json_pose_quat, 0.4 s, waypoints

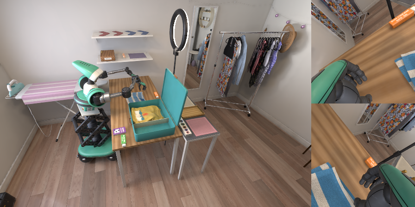R 686 -42 907, -9 0 -100, 100 1 -9, 31, tips 15 24 124, 21 70 125, 4 70 125, -12 71 121, -28 72 109. L 706 205 905, -8 2 -100, -98 20 8, 31, tips 15 -24 125, 21 -70 126, 4 -70 126, -13 -70 121, -28 -73 109. Base. Camera -153 -1556 1895, 47 67 -58, 82 -57 2
{"right": {"position": [0.686, -0.042, 0.907], "rotation": [0.032, -0.702, -0.711, 0.029], "gripper": 0.031, "thumb": [0.015, 0.024, 0.124], "index": [0.021, 0.070, 0.125], "middle": [0.004, 0.070, 0.125], "ring": [-0.012, 0.071, 0.121], "little": [-0.028, 0.072, 0.109]}, "left": {"position": [0.706, 0.205, 0.905], "rotation": [0.026, 0.632, -0.774, -0.032], "gripper": 0.031, "thumb": [0.015, -0.024, 0.125], "index": [0.021, -0.070, 0.126], "middle": [0.004, -0.070, 0.126], "ring": [-0.013, -0.070, 0.121], "little": [-0.028, -0.073, 0.109]}, "base": [0.000, 0.000, 0.000]}

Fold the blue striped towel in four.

{"right": {"position": [0.685, -0.043, 0.908], "rotation": [0.032, -0.703, -0.710, 0.030], "thumb": [0.015, 0.023, 0.124], "little": [-0.027, 0.072, 0.109]}, "left": {"position": [0.705, 0.205, 0.907], "rotation": [0.027, 0.632, -0.774, -0.032], "thumb": [0.015, -0.024, 0.124], "middle": [0.004, -0.071, 0.125]}}
